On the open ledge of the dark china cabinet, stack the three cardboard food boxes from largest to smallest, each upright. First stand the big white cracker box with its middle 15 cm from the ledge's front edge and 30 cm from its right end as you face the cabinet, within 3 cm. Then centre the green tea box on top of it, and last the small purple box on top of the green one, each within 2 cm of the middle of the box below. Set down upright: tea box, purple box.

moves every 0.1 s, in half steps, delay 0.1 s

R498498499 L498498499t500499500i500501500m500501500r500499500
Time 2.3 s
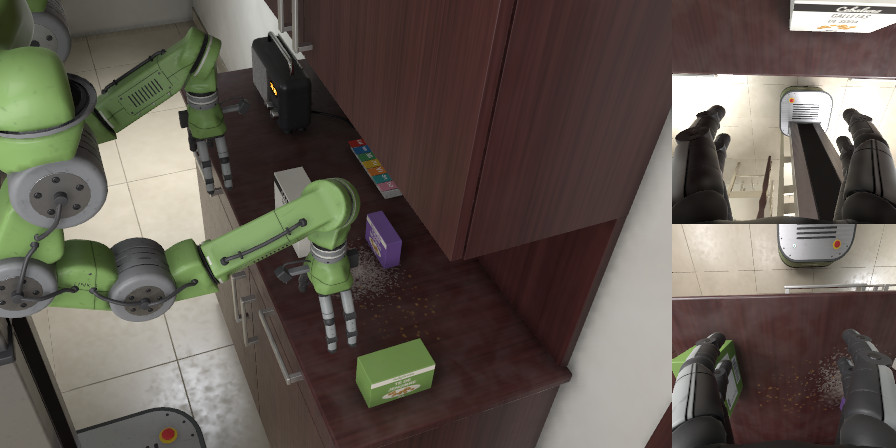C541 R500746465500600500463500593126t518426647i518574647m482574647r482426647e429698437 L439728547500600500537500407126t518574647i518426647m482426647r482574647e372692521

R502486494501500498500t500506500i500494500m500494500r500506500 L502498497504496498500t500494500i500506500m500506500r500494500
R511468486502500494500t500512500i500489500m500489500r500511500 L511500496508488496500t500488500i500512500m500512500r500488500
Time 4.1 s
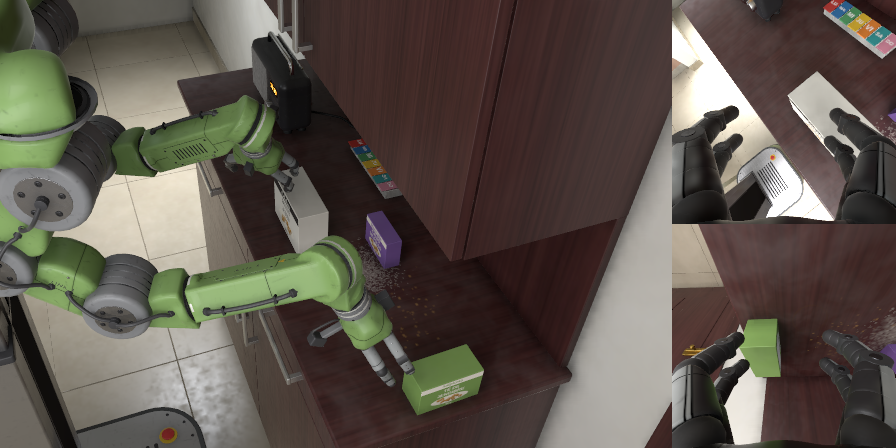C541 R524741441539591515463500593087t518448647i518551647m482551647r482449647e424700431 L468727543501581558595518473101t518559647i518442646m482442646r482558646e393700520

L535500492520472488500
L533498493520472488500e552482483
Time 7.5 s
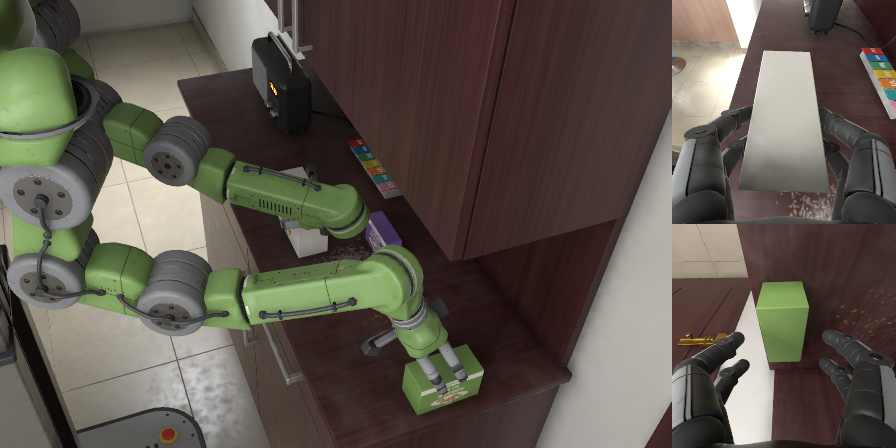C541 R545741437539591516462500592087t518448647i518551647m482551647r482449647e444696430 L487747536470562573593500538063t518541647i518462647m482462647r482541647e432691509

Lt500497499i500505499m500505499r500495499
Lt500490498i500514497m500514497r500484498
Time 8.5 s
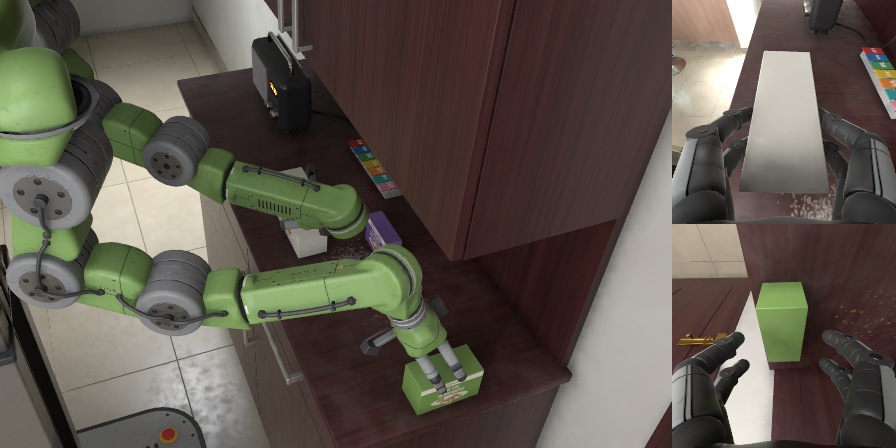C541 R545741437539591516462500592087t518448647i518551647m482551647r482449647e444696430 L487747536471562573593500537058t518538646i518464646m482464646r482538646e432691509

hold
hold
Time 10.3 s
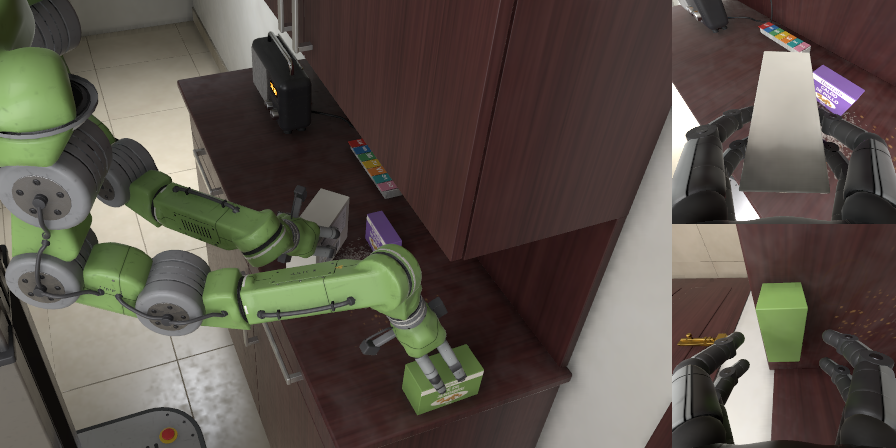C541 R544741437539591516462500592087t518448647i518551647m482551647r482449647e444696430 L493739507536562570589500454058t518538646i518464646m482464646r482538646e405701505

L504494460501536498500
L505494461500536500500
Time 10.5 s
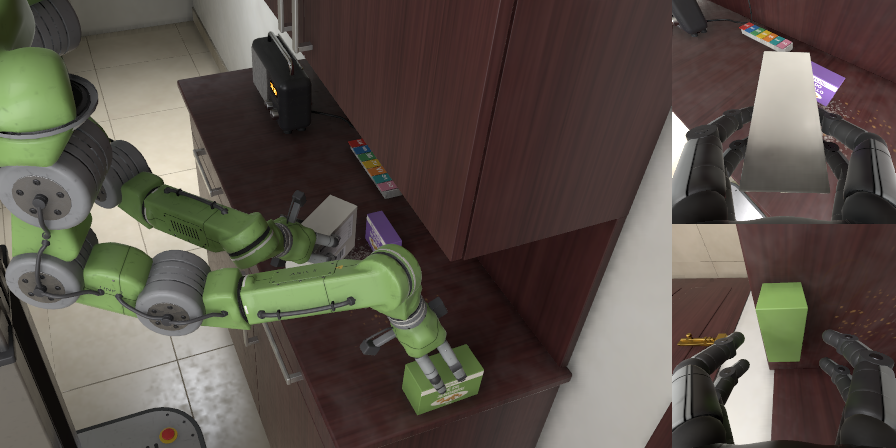C541 R545741437539591516462500592087t518448647i518551647m482551647r482449647e444696430 L494739504543562566584500445058t518538646i518464646m482464646r482538646e403702505

L509496463500538500500
L515500466500538500500
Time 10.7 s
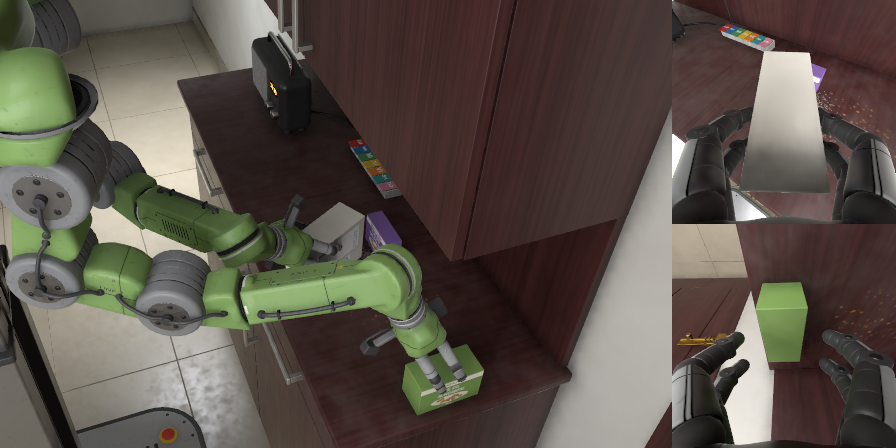C541 R545741437539591516462500592087t518448647i518551647m482551647r482449647e444696430 L495739499551562559575500434058t518538646i518464646m482464646r482538646e401703506

L524504470500536500500
L532506472500536497500
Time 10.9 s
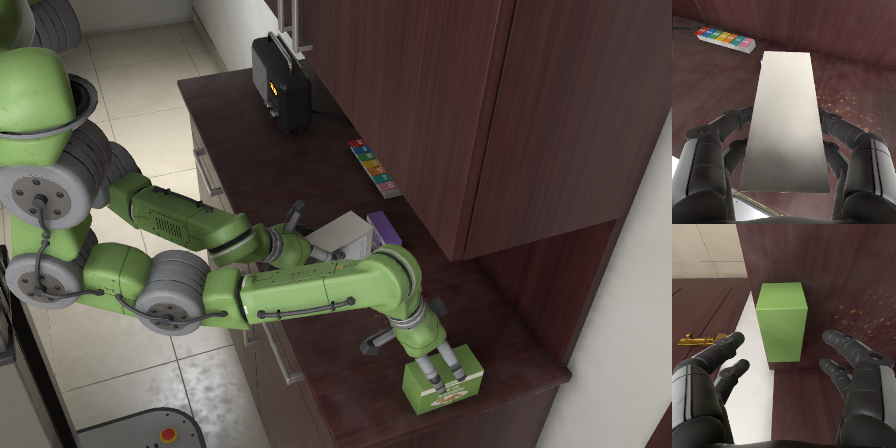C541 R544741438539591516462500592087t518448647i518551647m482551647r482449647e444696430 L497739495559562552565501424058t518538646i518464646m482464646r482538646e398705508

L537506476500536497500
L535506479498534499500
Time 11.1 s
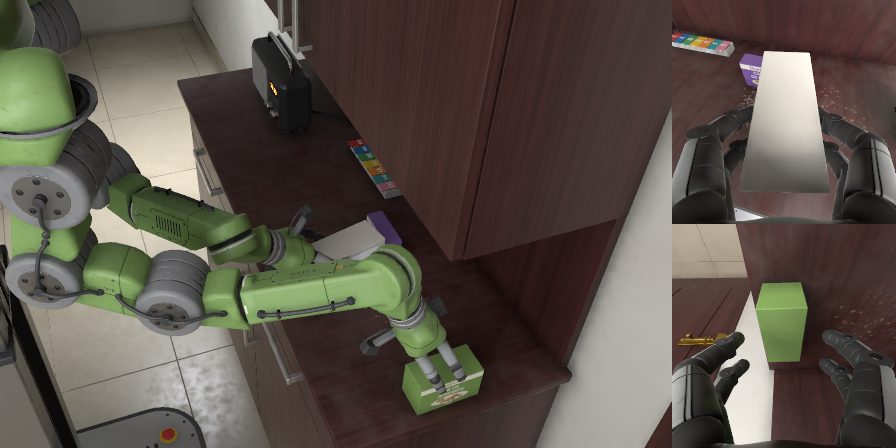C541 R545741438539591516462500592087t518448647i518551647m482551647r482449647e444696430 L503741491567562541552500415058t518538646i518464646m482464646r482538646e397706509

L529506482500530500500
L521504486500524500500
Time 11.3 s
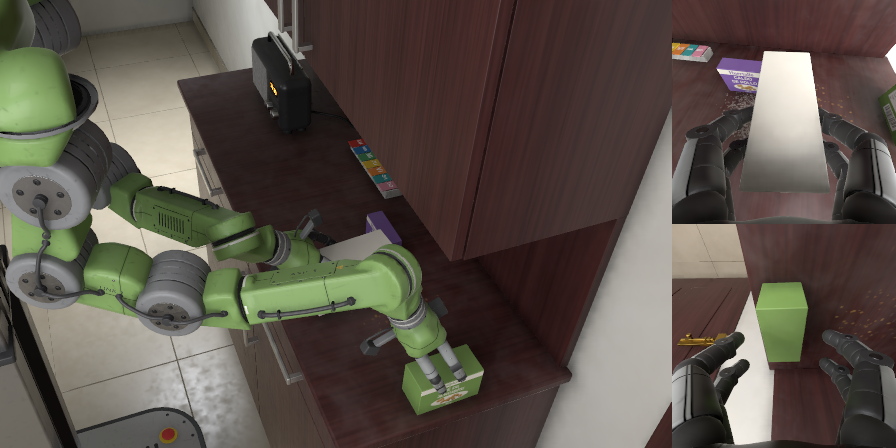C541 R545741437539591516462500592087t518448647i518551647m482551647r482449647e444696430 L506741489570562535544500410058t518538646i518464646m482464646r482538646e397707510

L511500493
L502498501500504497500
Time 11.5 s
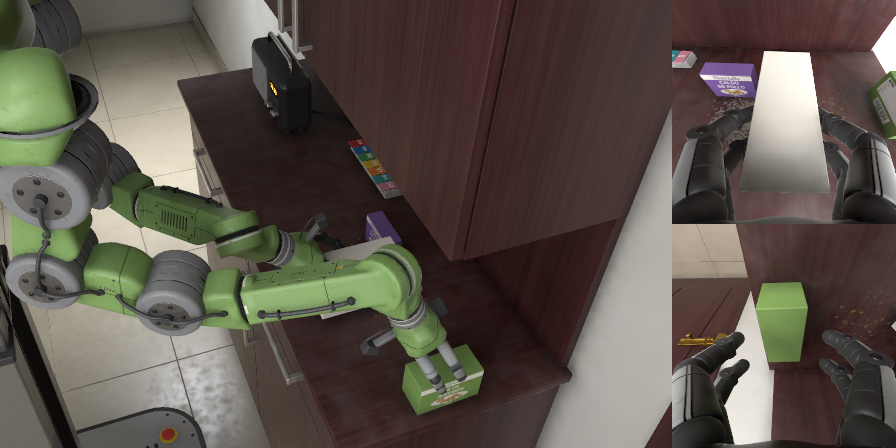C541 R545741438539591516462500592087t518448647i518551647m482551647r482449647e444696430 L508742487573562529537501407058t518538646i518464646m482464646r482538646e397707510

hold
L496498502
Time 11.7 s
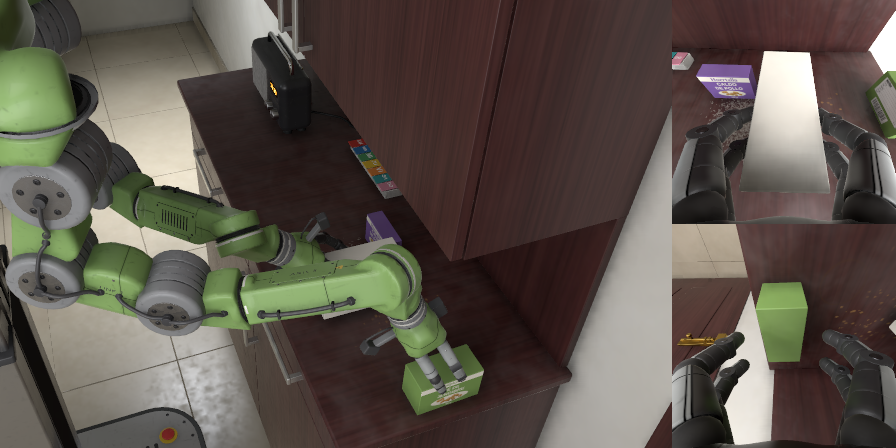C541 R545741437539591516462500592087t518448647i518551647m482551647r482449647e444696430 L509742487573562529536500407058t518538646i518464646m482464646r482538646e397707510

hold
L497498500
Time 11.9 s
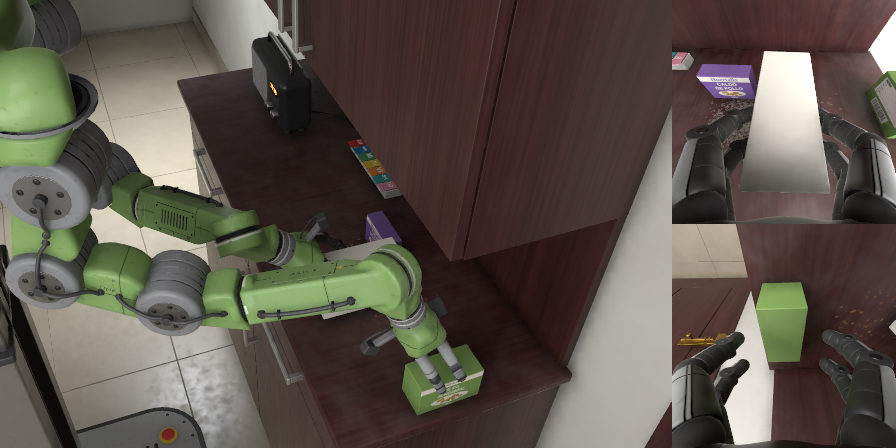C541 R544741438539591516462500592087t518448647i518551647m482551647r482449647e444696430 L508742487573561529536500407058t518538646i518464646m482464646r482538646e397707510

hold
L497500500
